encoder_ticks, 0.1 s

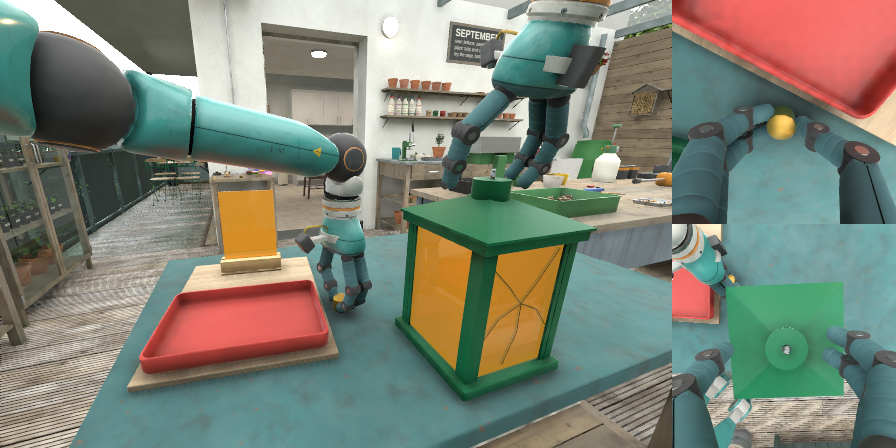R joints 88 18 -37 68 -120 98 -83, 579 49 242, 23 25 -94, 75 -66 0, 88, tips 0 -58 146, 12 48 147, -12 46 147. L joints 76 46 -70 63 -98 79 99, 576 251 20, 0 1 -100, 40 92 1, 18, tips 0 18 145, 12 -17 146, -12 -19 146. Torso joints 478. Base. Head 29 16. Camera 190 45 278, 84 46 -28, 48 -88 0
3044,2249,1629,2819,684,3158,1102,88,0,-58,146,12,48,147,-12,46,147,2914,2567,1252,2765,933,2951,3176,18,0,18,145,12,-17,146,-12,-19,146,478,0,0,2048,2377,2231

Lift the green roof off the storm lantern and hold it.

3035,2249,1624,2824,681,3150,1103,72,0,-49,146,12,37,147,-12,41,147,2913,2566,1252,2765,932,2951,3176,3,0,8,141,12,-9,143,-12,-12,144,478,0,0,2048,2376,2231
